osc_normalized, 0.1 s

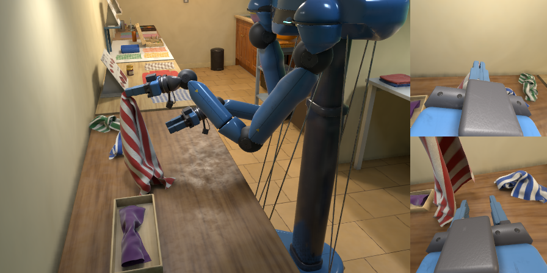R 488 -191 959, 94 8 -34, 8 -100 0, 50. L 638 -101 1156, 96 -20 -20, -21 -98 0, 2. Base. Camera 600 1163 1540, -17 -89 -42, -98 20 -2

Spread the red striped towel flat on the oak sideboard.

[0.000, 0.000, 0.000, 0.000, 0.000, 0.000, -0.06, 0.000, 0.000, 0.000, 0.000, 0.000, 0.000, 1.00, 0.000, 0.000, 0.000]
